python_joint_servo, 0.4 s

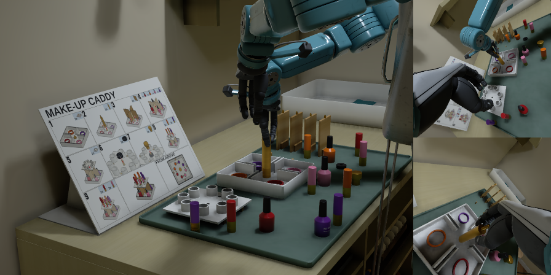R joints 58 -17 -83 41 31 -104 138, 456 1 122, 0 1 -100, 22 -98 0, 20, tips 8 29 123, 25 63 125, 7 65 125. L joints 66 82 -84 130 69 -41 8, 356 260 258, 0 0 -100, -71 71 0, 35, tips 15 -22 124, 24 -72 125, 6 -72 125. Torso joints 469. Base. Camera -208 1301 562, 52 -80 -28, -84 -54 -2
right.servo_j([1.012, -0.303, -1.451, 0.719, 0.539, -1.820, 2.403])
right.gripper.move(0.020)
right.move_thumb(0.008, 0.029, 0.123)
right.move_index(0.025, 0.063, 0.125)
right.move_middle(0.007, 0.065, 0.125)
left.servo_j([1.158, 1.425, -1.473, 2.276, 1.207, -0.707, 0.140])
left.gripper.move(0.035)
left.move_thumb(0.015, -0.022, 0.124)
left.move_index(0.024, -0.072, 0.125)
left.move_middle(0.006, -0.072, 0.125)
torso.move(0.469)
base.move(0.000, 0.000, 0.000)

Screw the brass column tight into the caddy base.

right.servo_j([1.037, -0.280, -1.467, 0.780, 0.579, -1.857, 2.422])
right.gripper.move(0.029)
right.move_thumb(0.013, 0.025, 0.124)
right.move_index(0.024, 0.069, 0.125)
right.move_middle(0.007, 0.068, 0.125)
left.move_middle(0.006, -0.071, 0.125)
